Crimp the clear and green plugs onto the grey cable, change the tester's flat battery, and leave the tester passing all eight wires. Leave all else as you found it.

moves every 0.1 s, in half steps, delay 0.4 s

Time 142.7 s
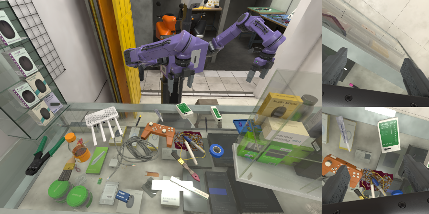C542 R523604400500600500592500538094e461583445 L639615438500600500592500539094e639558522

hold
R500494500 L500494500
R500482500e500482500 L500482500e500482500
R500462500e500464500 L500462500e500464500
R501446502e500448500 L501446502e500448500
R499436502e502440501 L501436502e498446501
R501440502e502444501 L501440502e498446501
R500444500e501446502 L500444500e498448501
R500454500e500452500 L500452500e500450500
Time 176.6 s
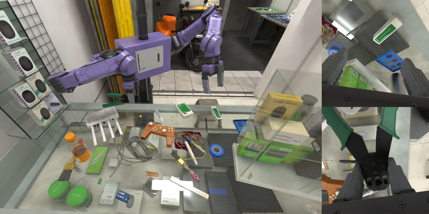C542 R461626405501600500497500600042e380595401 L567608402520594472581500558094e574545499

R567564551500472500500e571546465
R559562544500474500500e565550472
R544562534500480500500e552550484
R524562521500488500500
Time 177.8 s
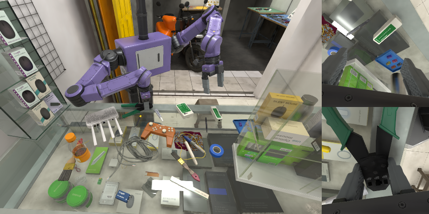C542 R476650416500600500474500597042e397610394 L567608402520594472582500558094e574545499

hold
hold
hold
hold
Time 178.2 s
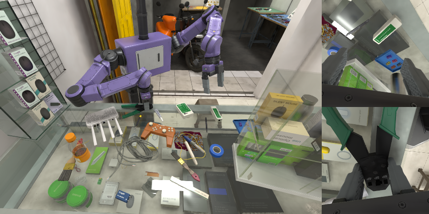C542 R477651416500600500474500597042e397610394 L567608402520594472582500558094e574545499

hold
R499466502
R500432500500500500534e505466488
R499408488499502498500e508452490
R497414474
R491428449500506500500
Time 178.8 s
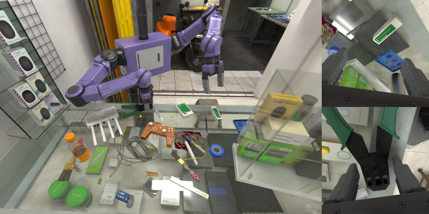C542 R477651416500600500474500597060e397610394 L567608402520594472581500558094e574545499

R486442425501508502500
R483454403501510502500
R482462393500510500500e477490508
R481466389500512500500
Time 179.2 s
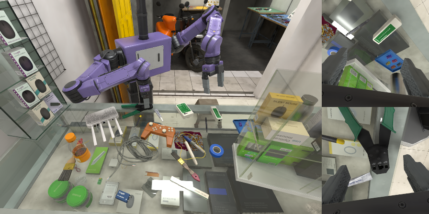C542 R476636413501600500475500597094e397603393 L567608403520594472581500558094e574545499

R481470387500512500500
R481474387498512501500
R483482387498510501500
R483492389498510501500
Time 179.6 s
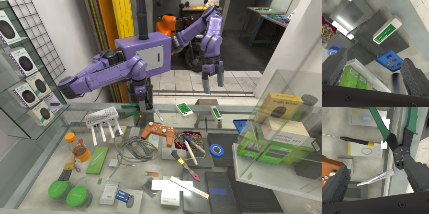C542 R473627396500600500481500598094e393598394 L567608402520594472582500558094e574545499

R485500388498510501500
R487508388498510501500
R487514388498510501500
R487520390498510501500e532500487
